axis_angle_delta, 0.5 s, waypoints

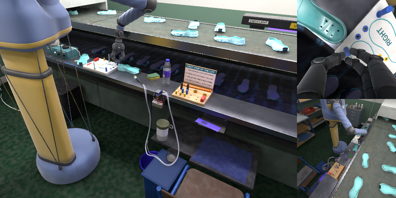R 618 -271 815, -9 10 -99, -42 90 13, 2, tips 0 -13 177, 15 17 178, -15 5 176. Base. Camera -1011 -1080 1562, 80 24 -55, 30 -96 1

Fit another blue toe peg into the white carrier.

position: 0.0 0.0 -0.7; rotation: -0.81 -0.57 0.09 0.2; gripper: 0.0; thumb: 0.0 0.5 -0.2; index: 0.0 -0.9 -0.3; middle: 0.0 0.1 0.0
base: 0.0 0.0 0.0
